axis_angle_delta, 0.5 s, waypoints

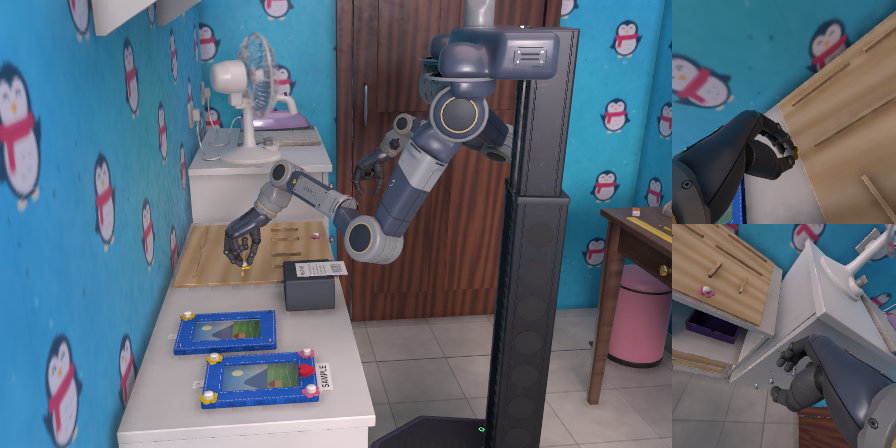R 282 -520 94, 0 0 -100, 100 -9 0, 31, tips 15 24 124, 24 70 126, 6 69 125, -10 40 66, -21 39 60. L 554 15 66, 0 0 -100, -98 -20 0, 7, tips 15 -35 125, 24 -57 125, 6 -57 125, -10 -42 58, -22 -41 53. Base. Camera 186 1383 640, 10 -94 -33, -99 -10 0

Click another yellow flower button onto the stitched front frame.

right thumb: 0.0 0.0 0.0; middle: 0.0 0.0 0.0; ring: -0.1 0.0 0.0; little: 0.1 0.0 0.0
left position: 4.3 20.2 -0.1; rotation: 0.48 -0.81 0.33 0.2; gripper: 0.0; thumb: 0.1 -0.7 -0.2; index: -0.1 0.4 -0.1; middle: 0.0 0.3 -0.2; ring: 0.0 0.1 0.1; little: 0.0 0.0 0.0
base: 0.0 0.0 0.0
